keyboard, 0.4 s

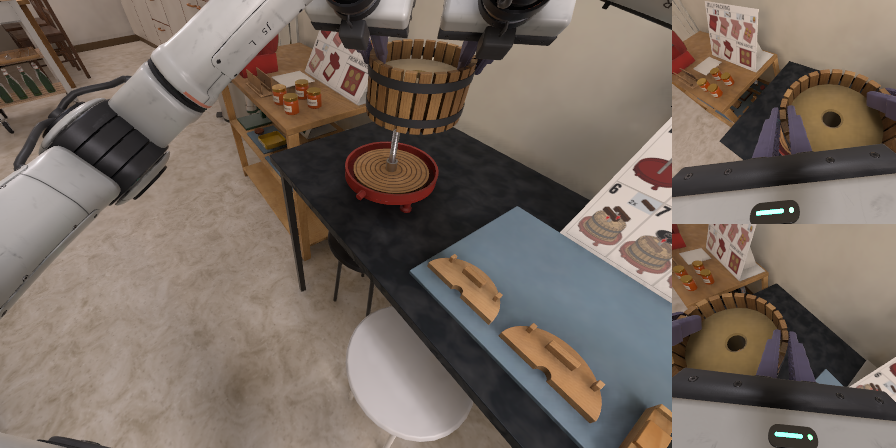R 217 161 514, 20 62 76, 97 -1 -25, 13. L 68 162 560, 26 61 74, 94 0 -33, 14. Base. Head 12 46. Camera 491, 0 72 69, 100 0 0

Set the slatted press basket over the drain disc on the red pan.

R> a2 f6 w59 k1 x13 L> a1 f6 w58 k1 x13
